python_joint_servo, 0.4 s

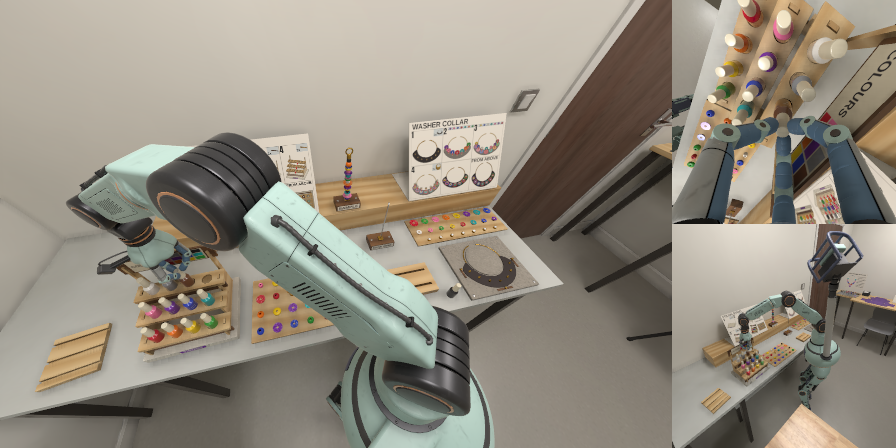R joints -26 40 72 -3 61 56, 549 264 1015, 2 0 -100, 88 -48 2, 11, tips 0 -16 145, 11 6 145, -10 6 145. Torso joints 307. Base. Head -43 49. Camera 27 157 1557, 48 -45 -75, -68 -73 0
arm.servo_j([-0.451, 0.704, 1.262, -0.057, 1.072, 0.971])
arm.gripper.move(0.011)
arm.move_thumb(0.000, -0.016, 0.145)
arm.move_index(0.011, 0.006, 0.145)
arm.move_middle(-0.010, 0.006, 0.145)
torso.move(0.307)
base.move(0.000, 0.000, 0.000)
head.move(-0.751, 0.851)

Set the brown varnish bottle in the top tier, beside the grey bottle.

arm.servo_j([-0.450, 0.715, 1.275, -0.059, 1.045, 0.974])
arm.gripper.move(0.000)
arm.move_thumb(0.000, -0.008, 0.142)
arm.move_index(0.005, 0.000, 0.141)
arm.move_middle(-0.006, 0.001, 0.142)
head.move(-0.749, 0.851)
